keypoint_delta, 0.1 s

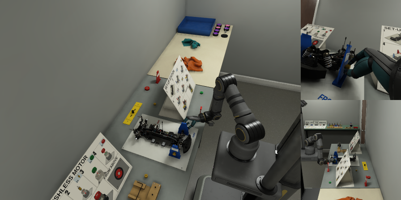R 161 1018 812, -63 64 -43, -77 -55 32, 5, tips 13 27 104, 13 53 105, 6 37 61. Base. Camera 1066, -4 68 73, 100 6 0

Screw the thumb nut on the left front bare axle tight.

R459485519577516467579540466t502520492i504480491m500500497 B500500500
